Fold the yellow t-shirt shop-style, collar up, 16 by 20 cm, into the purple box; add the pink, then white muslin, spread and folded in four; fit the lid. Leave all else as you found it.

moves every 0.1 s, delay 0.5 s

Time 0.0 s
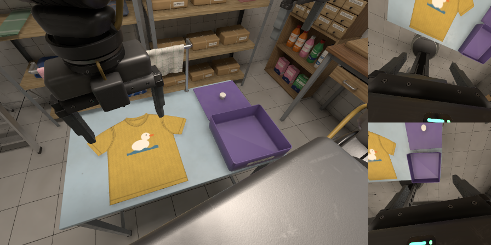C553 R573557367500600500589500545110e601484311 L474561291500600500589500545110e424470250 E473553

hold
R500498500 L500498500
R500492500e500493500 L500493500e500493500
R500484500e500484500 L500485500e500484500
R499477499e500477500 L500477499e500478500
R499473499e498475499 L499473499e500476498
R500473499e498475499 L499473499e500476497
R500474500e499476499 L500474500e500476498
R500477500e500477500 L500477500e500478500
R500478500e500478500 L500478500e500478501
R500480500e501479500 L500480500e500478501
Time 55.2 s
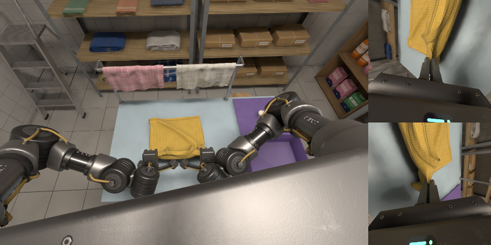C560 R519672306498578562496438578004e580612318 L469673304497578562503562422004e397610286 E488560

Le499507489
L499502499
R500500500
hold
hold
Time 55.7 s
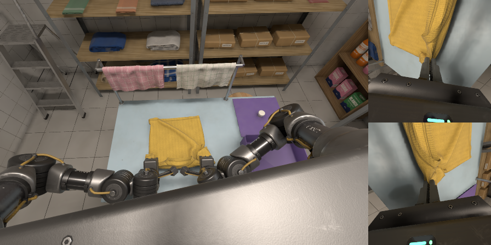C560 R519681299498586551496449586004e583617312 L468681297498586551503551414004e394620272 E488560

hold
hold
R500502498499500500500 L499502498499500500500
R500505495498500499500 L499505495498500500500
R499508491496500499500 L497508491496500500500
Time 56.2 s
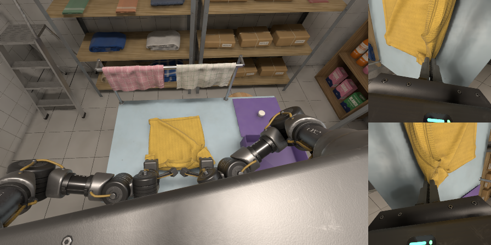C560 R519682298498587550496450587004e584617311 L468682296498587550504550413004e393620271 E488560

R498510488495500500500 L497509489495500500500
R499511487494500500500 L497512486494500500500
R499511488493500500500 L498512488494500500500
R499512488492501500500 L498512488492500500500
R498513487491500500500 L498512488491500499500
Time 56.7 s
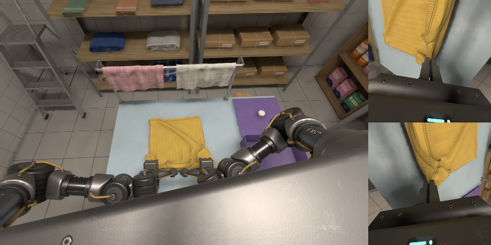C560 R519683296499588548496452587004e585619309 L468683294498588548504548413004e393622267 E488560

R498513488491500500500 L498513488491500499500
R499513488490500500500 L498512490491500500500
R499511490490500500500 L499511491490500500500
R500510492490500499500 L499511493490499500500
R500508495493500499500 L499508493492499500500
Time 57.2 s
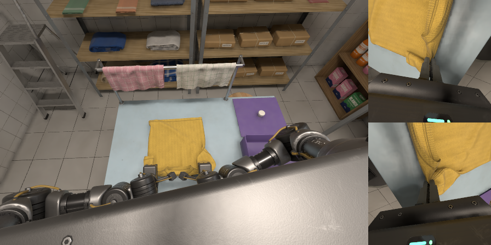C560 R518689290499593537496463593004e590627295 L467689288498593537504537407004e394633243 E488560

R501506497495500500500 L498505497495500501500
R500503499497500500500 L499503499
hold
hold
hold
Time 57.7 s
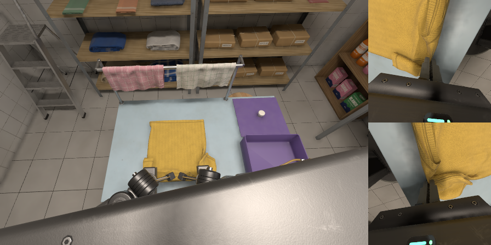C560 R517695286500598520496480598004e593636268 L466695284499598520504520402004e409641221 E488560

hold
hold
R500500498500500500510 L500500498500500500510
R501500496500500500514 L500500496500500500514
R501499495 L500499495
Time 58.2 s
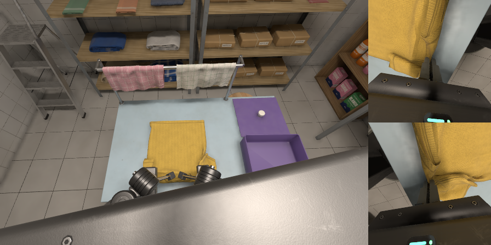C560 R517696285500599517496483598004e593637264 L466696283499598517504517402004e411641220 E488560

R500499495500500500523 L500498495500500500508
R499498495 L500498495
R500498495500500500508 L500498495500500500509
R500498495 L501498496
R500498495499500500503 L501499495499500500503
R500499491 L501499491
